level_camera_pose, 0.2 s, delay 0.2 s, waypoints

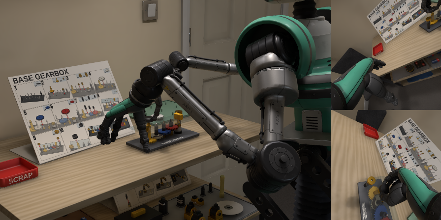R -60 474 1540, 0 100 -1, -100 0 -2, 25, tips 16 27 124, 21 67 125, 4 68 125, -12 62 122, -28 64 109. L -95 406 1099, 0 100 0, 80 0 -59, 96, tips 15 12 123, 21 -106 124, 4 -106 125, -13 -107 122, -28 -104 102. Base. Camera 580, 0 28 96, 100 0 0
R485618635500600499400500498025t500500500i500500500m500500500r500500500l500500500 L476601525500600500580500441096t500500500i500500500m500500500r500500500l500500500 B500500500

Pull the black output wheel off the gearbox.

R485617635500600499400500500011t503532487i499480494m501489496
